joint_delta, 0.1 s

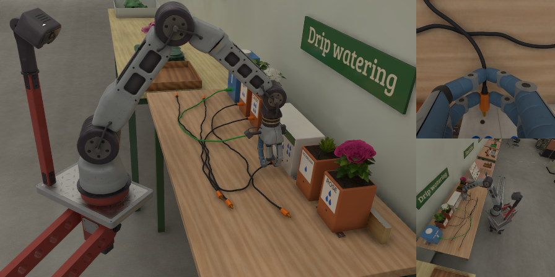R joints 51 28 104 1 44 -100, 662 -430 46, 6 -4 -100, 67 74 1, 0, tips 19 -4 146, 18 5 148, -18 10 146, -18 -14 146. Torso joints 329. Base. Camera -491 -859 777, 76 45 -47, 52 -85 4

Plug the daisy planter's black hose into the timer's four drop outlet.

R500504494500503500500t500531479i500455462m500459470r500542472 B500500500
